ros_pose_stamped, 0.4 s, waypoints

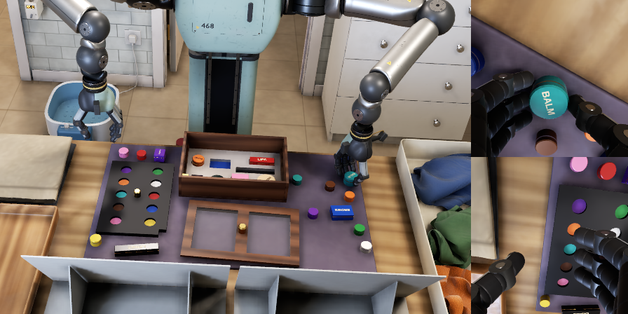R 413 -332 177, 1 1 -100, -17 98 1, 50, tips 0 -35 145, 23 33 146, 0 33 146, -23 33 146. L 394 372 39, -1 0 -100, 91 41 0, 35, tips 0 26 145, 23 -24 146, 0 -26 147, -23 -25 147. Base. Camera 1822 -46 1314, -76 4 -65, 1 100 6
right_pose: {position: {x: 0.4135, y: -0.3316, z: 0.1772}, orientation: {x: -0.087, y: 0.996, z: 0.004, w: 0.003}}
right_gripper: {position: 0.0496}
right_thumb: {thumb_x: 0.0000, thumb_y: -0.0347, thumb_z: 0.1449}
right_index: {index_x: 0.0230, index_y: 0.0326, index_z: 0.1465}
right_middle: {middle_x: 0.0000, middle_y: 0.0326, middle_z: 0.1465}
right_ring: {ring_x: -0.0230, ring_y: 0.0326, ring_z: 0.1465}
left_pose: {position: {x: 0.3939, y: 0.3715, z: 0.0388}, orientation: {x: -0.544, y: -0.839, z: 0.001, w: 0.002}}
left_gripper: {position: 0.0347}
left_thumb: {thumb_x: 0.0000, thumb_y: 0.0264, thumb_z: 0.1451}
left_index: {index_x: 0.0230, index_y: -0.0243, index_z: 0.1464}
left_middle: {middle_x: 0.0000, middle_y: -0.0260, middle_z: 0.1473}
left_ring: {ring_x: -0.0230, ring_y: -0.0245, ring_z: 0.1465}
base: {forward: 0.0000, left: 0.0000, turn_left: 0.000}

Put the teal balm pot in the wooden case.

right_pose: {position: {x: 0.4133, y: -0.3314, z: 0.1775}, orientation: {x: -0.087, y: 0.996, z: 0.004, w: 0.003}}
right_gripper: {position: 0.0498}
right_thumb: {thumb_x: 0.0000, thumb_y: -0.0343, thumb_z: 0.1449}
right_index: {index_x: 0.0230, index_y: 0.0329, index_z: 0.1465}
right_middle: {middle_x: 0.0000, middle_y: 0.0329, middle_z: 0.1465}
right_ring: {ring_x: -0.0230, ring_y: 0.0329, ring_z: 0.1465}
left_pose: {position: {x: 0.3938, y: 0.3615, z: 0.0688}, orientation: {x: -0.547, y: -0.837, z: 0.000, w: 0.000}}
left_gripper: {position: 0.0208}
left_thumb: {thumb_x: 0.0000, thumb_y: 0.0188, thumb_z: 0.1432}
left_index: {index_x: 0.0230, index_y: -0.0242, index_z: 0.1465}
left_middle: {middle_x: 0.0000, middle_y: -0.0132, middle_z: 0.1442}
left_ring: {ring_x: -0.0230, ring_y: -0.0240, ring_z: 0.1466}
base: {forward: 0.0001, left: -0.0001, turn_left: 0.000}
